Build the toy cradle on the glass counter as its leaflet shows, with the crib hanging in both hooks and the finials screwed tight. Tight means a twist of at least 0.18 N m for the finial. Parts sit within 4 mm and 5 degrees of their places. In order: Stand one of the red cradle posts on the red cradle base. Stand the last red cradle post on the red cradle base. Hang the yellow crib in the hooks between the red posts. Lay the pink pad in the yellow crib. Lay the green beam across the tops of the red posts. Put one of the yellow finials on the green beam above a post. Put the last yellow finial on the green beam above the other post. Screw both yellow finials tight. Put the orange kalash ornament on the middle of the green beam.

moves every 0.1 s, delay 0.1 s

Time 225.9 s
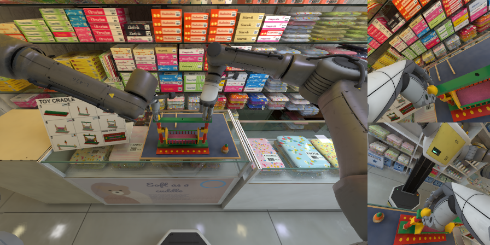C542 R528591361501600500451500413019t516532634i525568635m507567635r489544565e599532325 L468592362499600500510500400018t515469634i526433636m507437635r489457566e389508310 E500543

R501500499501526501500t501513496i499494498m500494497r500501497e520496489 L500500499500527499500t501484496r500499497
R501500499501527501500t501513497i499493498m500494498 L500499499500527499500t501484496r500499497
R500500499500527501500t501513496r500501498 L500499498500526499500t501484496r500499497
R500500499500526501500t501513496i499494498 L500499499500526499500t501484496e488500489
R501500499500526501500t501514496r499502499 L500499499500526499500t501484496r500499498
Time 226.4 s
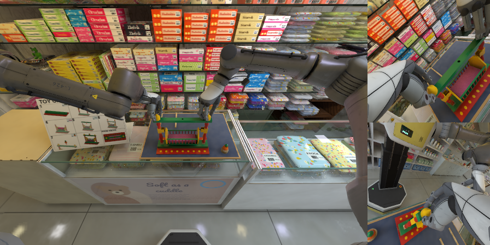C542 R528591361501600500415500447019t516532634i526567635m506567635r489545561e610529318 L468592361499600500461500408018t515469634i526433636m506437635r489455562e380510304 E500543

R501499499501526500500t500514496e516490486 L500500499499527500500t501484496r500499499
R500499499501527500500t500513497 L500500499499527500500t501485496
R500500499501527501500t500513497e512486486 L500500499499526499500t501485496
R501500499501526501500t500513497 L500499499500525499500t501485496
R501500499501526500500t500514496 L499499499500526500500t501485496
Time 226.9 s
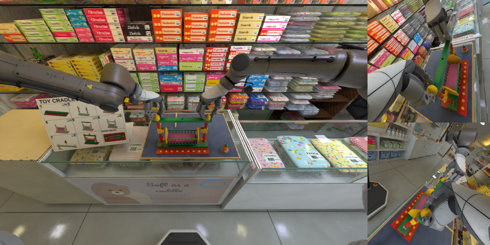C542 R528591362501600500400501494019t516532634i526567635m506567635r488547560e618522310 L468591362500600500421499438018t515469634i526433636m506437635r489454560e381503301 E500543

R500500499500526500500t500513496e504481489 L500500500500526501500t501485496
R500500499500527500500t500513496 L501500499500526500500t500485496i498510497
R499500499501527500500t500513496 L500499497500527500500t500485496m500505498
R499500499501526500500t500513496 L499499497500527500500t500485496e498530515
R500500498501526500500t500513496 L500499497499527500500t500485496
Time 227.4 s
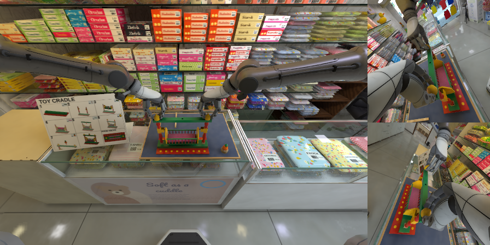C542 R528591362501600499410501543019t516533634i526568635m506567635r488547560e619512304 L468591362500600501401500483018t515468634i525433636m506437635r489454560e381512306 E500543

R501500498501526500500t500513496 L500499497499527500500t500486496i499511497
R501500498501526500500t500513496m500493497 L500499498499527500500t500486496e511520518
R500500499501527500500t500513496 L500500499500527501500t500486496
R500500500501527500500t500513496 L500500498500526501500t499486496
R500500500501527500500t500513497 L499499498499526501500t499486496e519513518
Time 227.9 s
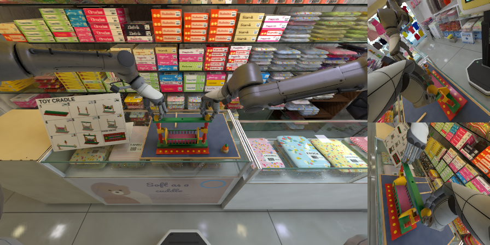C542 R528591361500600499442501581019t516532634i526567635m507567635r488547560e620515305 L468592361500600501406500534017t515468634i526433636m506437635r489454560e385522314 E500543

R500499499501526500500t500513497 L499499498499526500500t499486496
R501500499501526500500t500513497m500494498 L499499499500526500500t499486496i498511496
R500500499500527499500t500514496i499493498m500497499e482498515 L499499499500526501500t499486496e523508517
R499500499500524499500t500514496 L499499499500524501500t499486496
R499500499500519499500t499513496i498492498 L499499499500519501500t499486496
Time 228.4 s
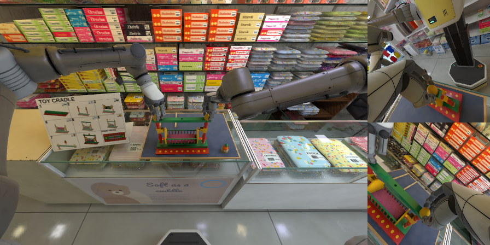C542 R528591362499600500487500599017t516533634i526568635m507564634r488547560e613516311 L468591361500600500433500574017t515469634i526433636m506437635r489454560e395527322 E500543

R499500498500512499500t500507498i499495499m500499500 L500499498500512501500t499492498i499506498m500502499
R499500498500506499500t500501500i500499500m500501500 Lt500499500i500501500m500499500
Rt500499500i500500499 L500499498500501500500t500500499i500499500
Rt500499500m500502500 L500499499t500500499i500499500m500499500
Rt500499500i500501500m500502501 Li500499500m500499500
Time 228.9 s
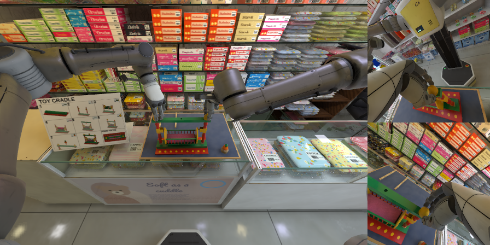C542 R528591361500600500503500600020t515531634i527570635m507564633r488547560e611515313 L468591361500600500445500584020t515471634i526432636m506437635r489454560e398528323 E500543

Rt500499500i500501500m500502500 Lt500501500i500499500m500498500
Rt499496500i500504500m500505500 Lt499504500i500495499m500495500
Rt499494500i499505500m500508501r500498505 Lt499507500i500493499m500489500r500502505
Rt499496500m500508501r501497507 Lt499504500r500503507
Ri499501500m500505501r501497507 Lt500501500r500502507
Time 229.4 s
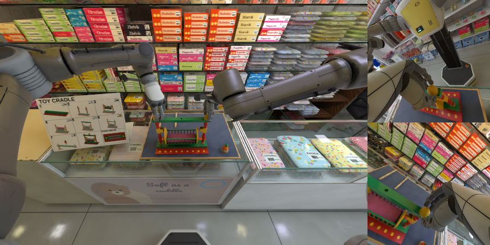C542 R528591361500600500503500600031t515526634i526575635m507572634r489545563e611515313 L468591361500600500445500584033t514476634i526425635m506428635r489455563e398528323 E500543

Rr500499505 Lt500498500m501498500r500500505
Rr500500504 Lr500500504
Rm500501500
hold
Li499501500
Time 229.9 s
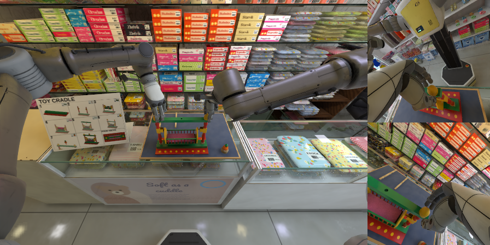C542 R528591361500600500503500600034t514525634i525575635m507575635r489544571e611515313 L468591361500600500445500584034t514474634i526424635m507424635r489457571e398528323 E500543

hold
hold
L499499498
hold
hold
